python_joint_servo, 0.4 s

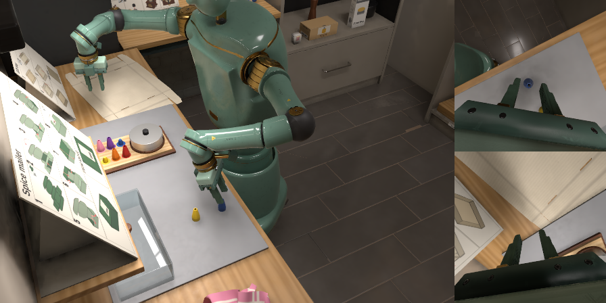R joints 96 50 -72 102 136 -130 38, 521 -262 142, 0 0 -100, -87 50 0, 36. L joints 129 71 -126 115 131 -119 33, 402 422 78, -23 25 -94, 74 67 0, 40. Torso joints 225. Base. Camera 905 1192 1084, -42 -61 -67, -82 57 0
right.servo_j([1.683, 0.872, -1.260, 1.785, 2.366, -2.272, 0.672])
right.gripper.move(0.036)
left.servo_j([2.260, 1.244, -2.207, 2.007, 2.280, -2.072, 0.576])
left.gripper.move(0.040)
torso.move(0.225)
base.move(0.000, 0.000, 0.000)

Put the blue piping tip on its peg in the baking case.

left.servo_j([2.154, 1.229, -2.197, 1.988, 2.167, -1.964, 0.532])
